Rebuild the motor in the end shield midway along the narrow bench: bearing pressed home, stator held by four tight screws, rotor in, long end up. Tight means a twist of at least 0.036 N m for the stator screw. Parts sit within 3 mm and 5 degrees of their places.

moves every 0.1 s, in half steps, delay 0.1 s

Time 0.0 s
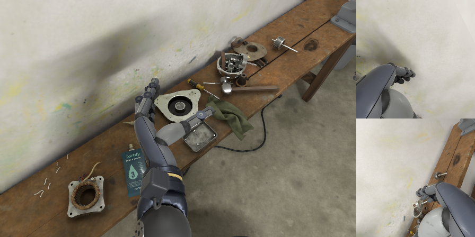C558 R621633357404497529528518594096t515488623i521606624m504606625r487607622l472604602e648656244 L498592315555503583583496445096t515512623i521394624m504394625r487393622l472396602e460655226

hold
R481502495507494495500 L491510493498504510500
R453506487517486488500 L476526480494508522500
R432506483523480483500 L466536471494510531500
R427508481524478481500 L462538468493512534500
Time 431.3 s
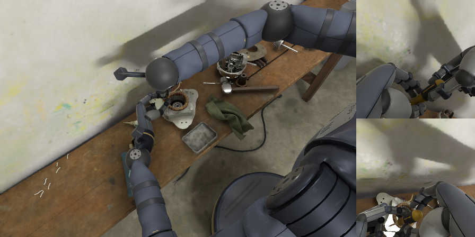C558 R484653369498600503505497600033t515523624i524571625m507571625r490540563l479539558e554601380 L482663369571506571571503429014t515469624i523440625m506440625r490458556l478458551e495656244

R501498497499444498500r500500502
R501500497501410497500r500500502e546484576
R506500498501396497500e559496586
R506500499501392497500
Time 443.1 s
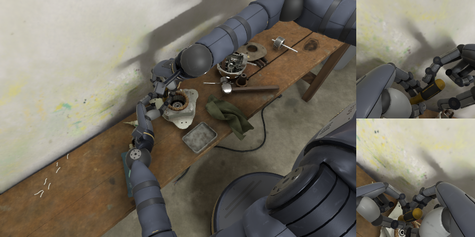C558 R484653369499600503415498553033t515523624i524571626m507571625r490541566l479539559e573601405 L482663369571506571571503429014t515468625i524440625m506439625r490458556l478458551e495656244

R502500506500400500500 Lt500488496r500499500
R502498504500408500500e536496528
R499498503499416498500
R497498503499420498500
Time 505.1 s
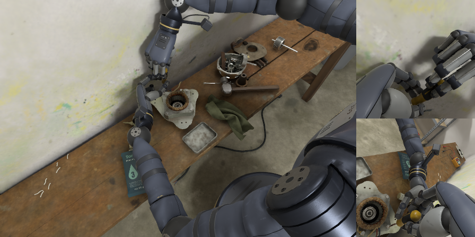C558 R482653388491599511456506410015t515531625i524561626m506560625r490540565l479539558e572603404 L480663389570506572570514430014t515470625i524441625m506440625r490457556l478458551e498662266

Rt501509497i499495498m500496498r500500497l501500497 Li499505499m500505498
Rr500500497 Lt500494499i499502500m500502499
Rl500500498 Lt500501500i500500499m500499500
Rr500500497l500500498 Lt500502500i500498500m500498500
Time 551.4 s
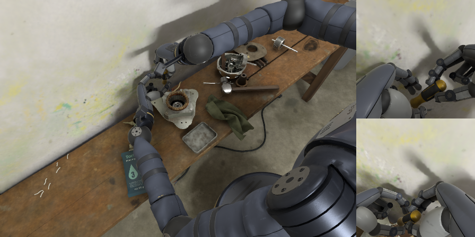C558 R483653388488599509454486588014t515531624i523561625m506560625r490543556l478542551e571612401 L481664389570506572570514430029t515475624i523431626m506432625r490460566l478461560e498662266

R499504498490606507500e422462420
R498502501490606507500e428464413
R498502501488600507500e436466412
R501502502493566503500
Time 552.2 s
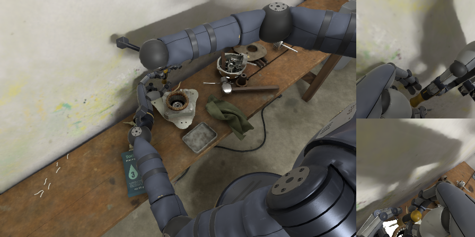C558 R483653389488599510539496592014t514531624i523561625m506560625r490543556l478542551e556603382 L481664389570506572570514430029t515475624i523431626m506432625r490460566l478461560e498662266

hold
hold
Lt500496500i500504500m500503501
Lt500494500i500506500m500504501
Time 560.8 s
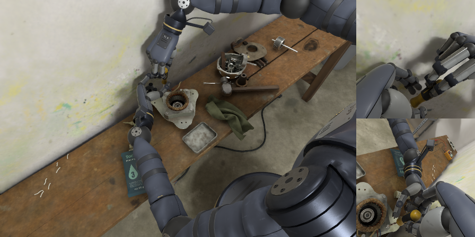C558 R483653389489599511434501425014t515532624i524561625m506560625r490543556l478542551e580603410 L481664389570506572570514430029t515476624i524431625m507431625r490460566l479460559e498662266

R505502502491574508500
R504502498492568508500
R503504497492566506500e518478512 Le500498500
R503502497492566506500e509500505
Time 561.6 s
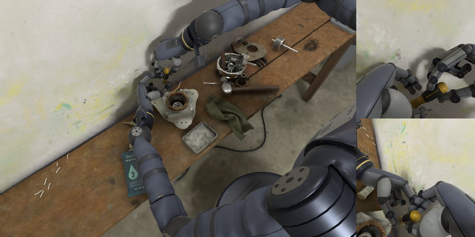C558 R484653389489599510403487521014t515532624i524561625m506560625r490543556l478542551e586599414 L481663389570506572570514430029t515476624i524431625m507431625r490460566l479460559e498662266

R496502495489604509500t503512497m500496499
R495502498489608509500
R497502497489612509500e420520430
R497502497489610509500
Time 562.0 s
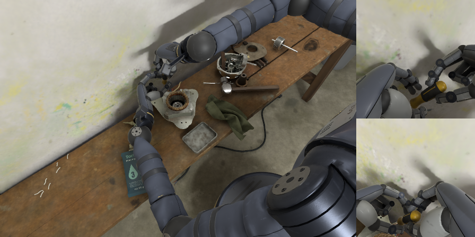C558 R483653388488599509447486583013t512532624i525561625m506560625r490543556l478542551e572603404 L481664389570506572570514430029t515476624i524431625m507431625r490460566l479460559e498662266

R498500501493576505500t507512497i498494498m500495498
R500500504
R501500508499508498500t507510497i498494498m500496498
hold
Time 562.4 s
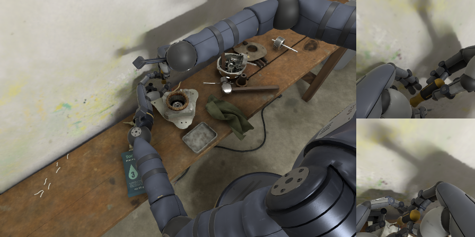C558 R483653389489599510478488597013t513532624i524561625m506560625r490543556l478542551e566605397 L481664389570506572570514430029t515476624i524431625m507431625r490460566l479460559e498662266

R500502500t507511497i498493498m500496498
hold
hold
hold
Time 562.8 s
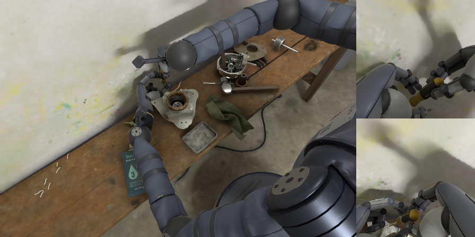C558 R483653389489599510478488597013t514532624i524562626m507559625r490543556l478542551e566605396 L481663389570506572570514430029t515476624i524431625m507431625r490460566l479460559e498662266

Lt500495500i500505500m500506500
hold
Lt500495500i500505500m500506500
Lt500495500i500505500m500506500
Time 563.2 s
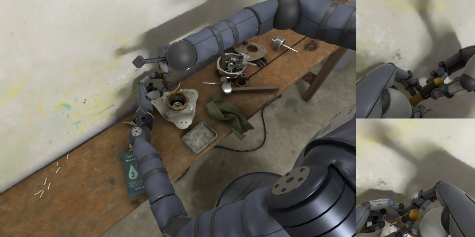C558 R483653389489599510478488597013t515532624i524562626m507559625r490543556l478542551e566605396 L481663389570506572570514430020t515471624i524436625m507437626r490460566l479460559e498662266

Lt500496500i500505500m500501500
Lt500495500i500505500
Lt500498499i499501499m499503498
Lt501494498i499503499m499506498r500500499l500500499
Lt501490497i499505498m499508497r500500497l500500497
Lt501488496i499506498m500508497
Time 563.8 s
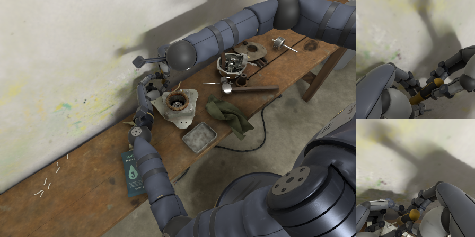C558 R483653389489599510478488597013t515532624i524562626m507559624r490543556l478542551e566605396 L481663389570506572570514430015t515468624i524438626m506438626r490460566l479460559e498662266

Lt501489497r500500497
Rt504507498i499495498m500498499 Lr500500497l501499498
Rt500501500i500499500m500499500 Ll501499498
Rt500499500i500501500m500501500 Lr500500497l501499498
Rt500498500i500503500m500503500 Lr500499497l500500498
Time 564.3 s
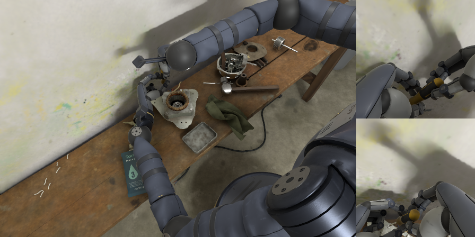C558 R483653389489599510478488597014t514531624i524562626m507559625r490543556l478542551e566605396 L481663389570506572570514430014t515468624i524439625m507439625r490460561l479460555e498662266

Rt500497500i500504500m500505500
Rt501494500i500506500m500508500r500499501l500499501 Lm499507498r500499497l500500498
Rt501492500i500507500m500509501r500497503l500500503
Rt501495500i500505500r500498506l501498505
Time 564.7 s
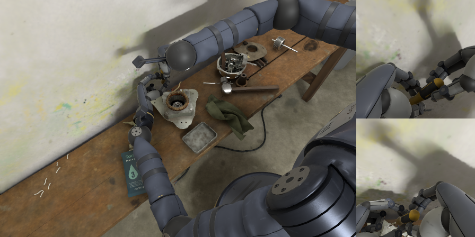C558 R483653389489599510478488597025t515526624i524567626m507566624r490542557l478541552e566605396 L481663389570506572570514430014t515468624i524439625m506439626r490459558l478459553e498662266

Rt500498500l500499503 Lr500499499l500499499
Rr500500503l501498505
Rr500500502
Rr500500502l501499503
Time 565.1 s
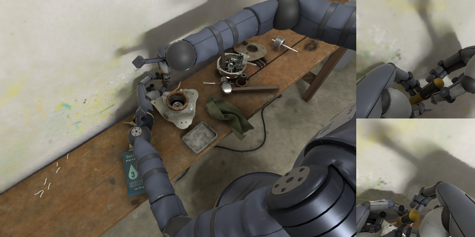C558 R483653389489599510478488597033t515523624i524571626m507570625r490540562l478539557e566605396 L481663389570506572570514430014t515468624i524439625m506439626r490458557l478458551e498662266

R502498499502484499500r500500502
R502498499505448496500r500500502l500500501e532486539
R504500498509418492500r500500502
R506500499511404491500e564480562
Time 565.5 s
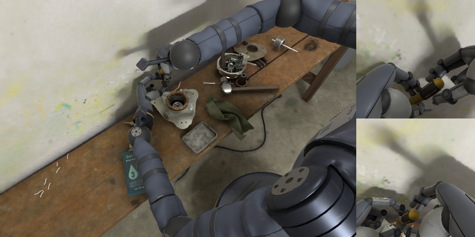C558 R483653388489599510455486588033t515523624i524571626m507570625r490540565l479539559e572603403 L481663389570506572570514430014t515468624i524439625m506439626r490458557l478458551e498662266

R504500500509400492500
R503500501509400490500e562482548
R501498502508416492500 Lt500489497r499499499
R496498502504454498500
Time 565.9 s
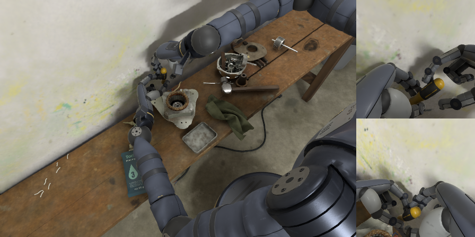C558 R484653389490599510407487535033t515523624i524571626m507570625r490540566l479539560e584599413 L481663389570506572570514430014t515468624i524439625m506439626r490458557l478458551e498662266

R494500501
R496500500500498500500
hold
hold
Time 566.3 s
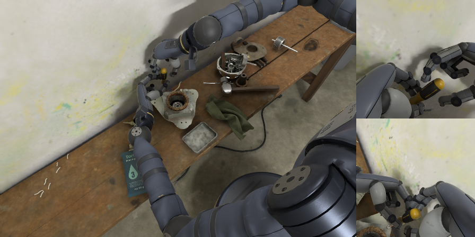C558 R483653389489599510404487523033t515523624i524571626m507570625r490540566l479539560e584599414 L481663389570506572570514430014t515468624i524439625m506439626r489457556l478458551e498662266

R497500499t500502500i500497500m500498500
R496498495t500504499m500498499
R496498495t500502500m500498500
Rt500504499i499498499m500498499
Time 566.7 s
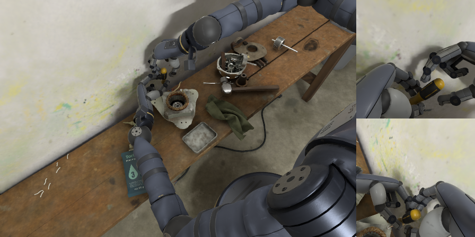C558 R482653388489599510404487523028t515525624i524569626m507569625r490540566l479539560e584599413 L481663389570506572570514430014t515468624i524439625m506439626r489457556l478458551e498662266

Rt500500501i499500500m500500501
hold
Rt500502500i501497500m500497500
Rt500505500i501495500m500494500
Rt500506500i500495500
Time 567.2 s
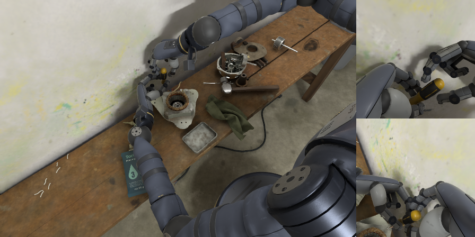C558 R482653388489599510404487523024t515527624i524566625m507567625r490540566l479539560e584599413 L481663389570506572570514430014t515468624i524439625m506439626r489457556l478458551e498662266

Ri500495500m500495500
Rt500500499i500495500m500494500
Ri500495500m500499500
Rt500505499i500499500m500498499
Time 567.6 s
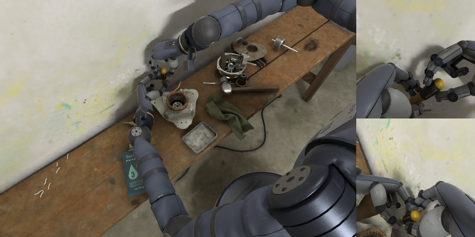C558 R482653388489599510404487523017t515529625i524561626m507562626r490540566l479539560e584599413 L481663389570506572570514430014t515468624i523440625m506439626r489457556l478458551e498662266

Rt501511498i499499499m499498498r500501498l500500498
Rt501510499r500500497l501500497 Lt499488496i500504499m500506498
Rt500507499
Rt500505499r500500497l501501497
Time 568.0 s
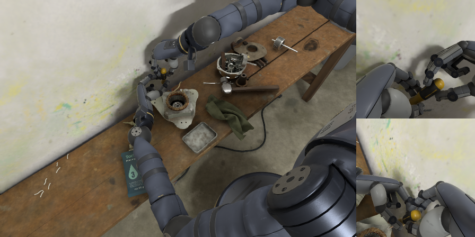C558 R482653388489599510404487523015t515532625i524562626m506562625r490540563l479539557e584599413 L481663389570506572570514430014t514468624i524439625m507439626r489457556l478458551e498662266

Ri500496499
Rr500501498
Lt500492498i499503499m500505498
Lt500497499i500501499m500502499
Lt500501500i500499500m500499500
Lt500502500i500498500m500498500
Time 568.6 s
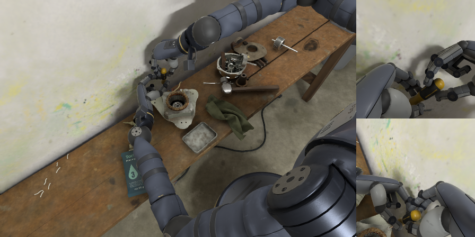C558 R482653388489599510404487523015t515531625i524561625m506562625r490541561l479540555e584599413 L481664389570506572570514430015t515469624i524439625m507438626r489457556l478458551e498662266

Lt500503500i500497500m500497500
Lt500504500i500496500m500496500
Lt500506500i500493500m500493500r500502504l501502502
Lr500501503l500501503
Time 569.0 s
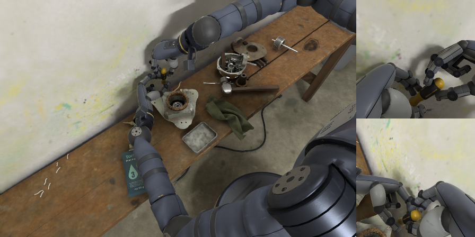C558 R482653388489599510404487523015t515531625i524561625m506562625r490541561l479540555e584599413 L481664389570506572570514430025t514474624i524434625m507434626r490458557l478459552e498662266

Lr500502507l501502506
hold
Lr500500504l500500503
Lr500500502l500500502
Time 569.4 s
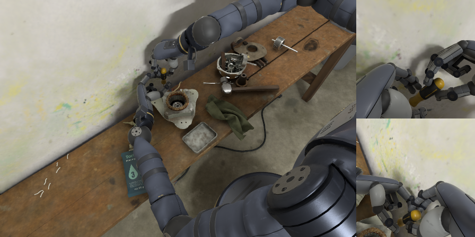C558 R482653388489599510404487523015t515531625i524561625m506562625r490541561l479540555e584599413 L481664389570506572570514430031t514476624i524430625m507430626r490459564l478460558e498662266

L499500498r500500502l500500502
L488498488
L473498472r500500502
L457496455t501500500
L448496444499502503500
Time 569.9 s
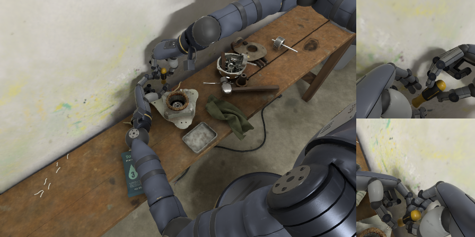C558 R482653388489599510404487523015t515531625i524561625m506562625r490541561l479540555e584599413 L477663385570506572570514430031t514476624i524430625m507430626r490460566l478461559e497661263

L455496441498504512500e477484462
L469500444497508523500
L485502450496510530500
R500498500 L495502459497510534500
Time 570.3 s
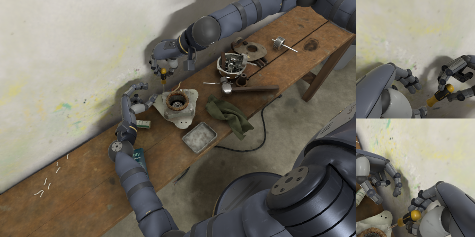C558 R482653388489599510404487523015t515531625i524561625m506562625r490541561l479540555e584599413 L469663373571515569566521428031t515477624i524430625m507430626r490459566l478461559e493657255

R504484498500498500500e501482502 L501502462497510534500
R508470494499494498500 L501502462496512532500
R516470491497484497500 L501502462496512532500
R521480489495472493500 L501502462497510534500
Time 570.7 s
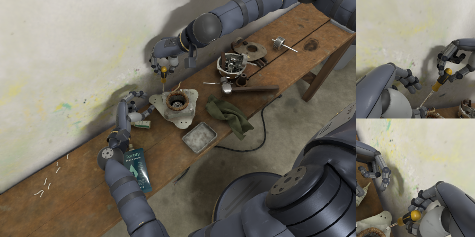C558 R483649387489599509403488520015t515531625i524561625m506562625r490541561l479540555e585596414 L469665364570535562553534422031t515477624i524430625m507430626r490459566l478461559e491654249

R524486490492466492500 L503502462495510535500
R525488487492464492500 L503502462494510533500
R525492487493464494500t501506498m501497499r500501499l500500499 L503504462496512532500
R524494485493466494500i499497499 L501504462496512532500
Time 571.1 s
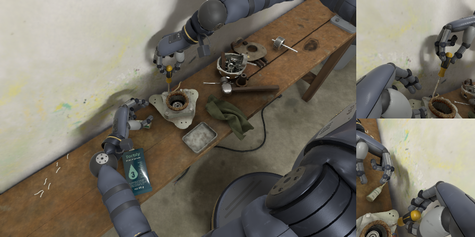C558 R489646384493600502400493495015t515531625i524561625m506562625r490541561l479540555e590595417 L469666356563553556537542418031t515477624i524430625m507430626r490459566l478461559e489649242

R524496485493466494500i499496499 L501502462497510534500e490472467
R524494485496464495500t501505499i499497499m500498500 L503504462495510535500
R527496486497464497500 L505504461494512533500
R528498484498464496500e513508505 L505504461496512532500
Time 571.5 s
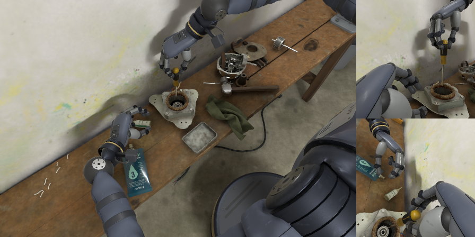C558 R494645381497600497405496470015t515531624i524561625m507562626r490542560l479540554e593597419 L469668347551570550519547414031t515477624i524430625m507430626r490459566l478461559e488644235

R528502484498462496500e508508503 L503504462496510532500
R526502485499462498500 L503504466496510530500
R526504485500464500500 L502502480497506519500
R526504485500464500500 L501498493499502507500
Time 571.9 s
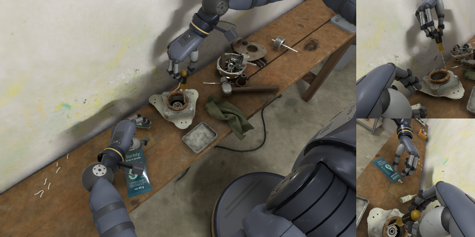C558 R500646377499600496416497445016t515531624i524562625m507562626r490542560l479540554e595599419 L469669339538581544502547412031t515477624i524430625m507430626r490459566l478461559e488639228

R524510485500468500500
R519516490500474500500 L500500500
R512522493499484498500
R506522498
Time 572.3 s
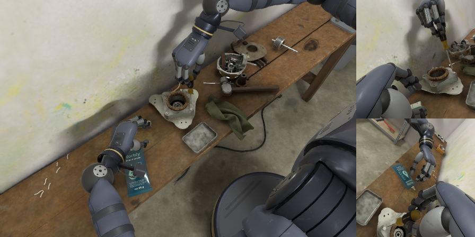C558 R505648375500600496430497429016t515531624i524562625m507562626r490542560l479540554e595603419 L469669339537582544501547412031t515477624i524430625m507430626r490459566l478461559e488639228

R502514499
hold
hold
hold
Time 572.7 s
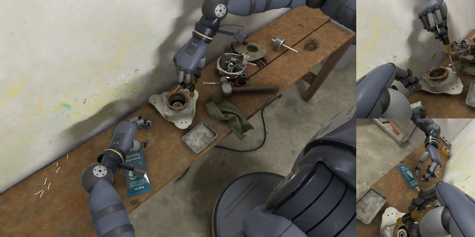C558 R505651375501600496431498428016t515531624i524562625m507562626r490542560l479540554e595604419 L469669339537582544501547412031t515477624i524430625m507430626r490459566l478461559e488639228

R496500502
R493500503
hold
R498500501
hold
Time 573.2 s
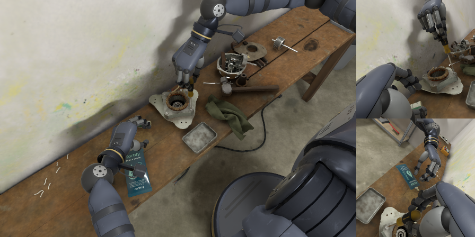C558 R504651375501600496431498428016t515531624i524562625m507562626r490542560l479540554e594605418 L469669339537582544501547412031t515477624i524430625m507430626r490459566l478461559e488639228

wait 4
R503500501
hold
hold
hold
R500502500
hold
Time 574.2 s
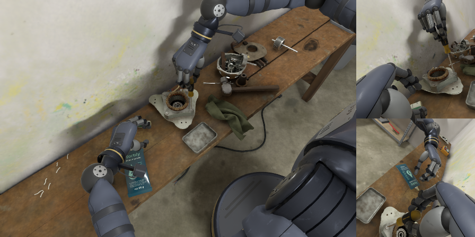C558 R504651375501600496431498428016t515531624i524562625m507562626r490542560l479540554e594605418 L469669339537582544501547412031t515477624i524430625m507430626r490459566l478461559e488639228

R500502500
hold
hold
R500502500
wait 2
R501500502t501506499i499496499m500497499
R501496502t501505499i499497499
hold
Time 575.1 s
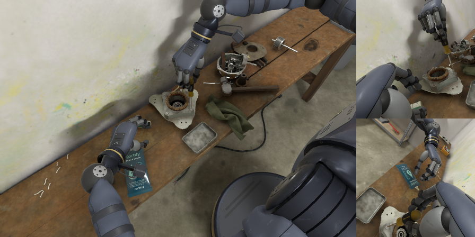C558 R504651375501600496431498428015t515531625i524561625m507562626r490542560l479540554e594605418 L469669339537582544501547412031t515477624i524430625m507430626r490459566l478461559e488639228

hold
Rt500505499
hold
hold
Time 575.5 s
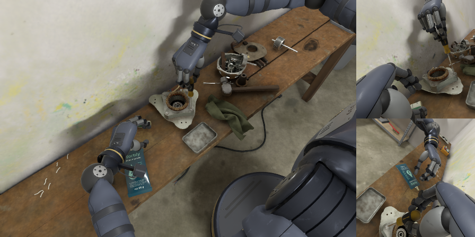C558 R504651375501600496431498428016t515531625i524561625m507562626r490542560l479540554e594605418 L469669339537582544501547412031t515477624i524430625m507430626r490459566l478461559e488639228

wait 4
Rt500506498
Rm500497498r499500499
Rl500501499
Rt501506499
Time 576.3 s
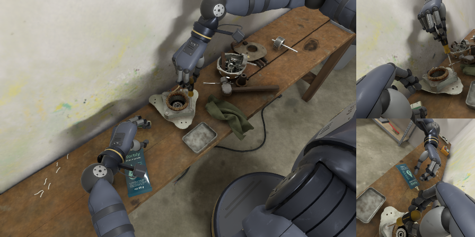C558 R504651375501600496431498428015t515531624i524561625m507561625r490542559l479540554e594605418 L469669339537582544501547412031t515477624i524430625m507430626r490459566l478461559e488639228

Rt501507499i499496499
hold
hold
Rr500501499
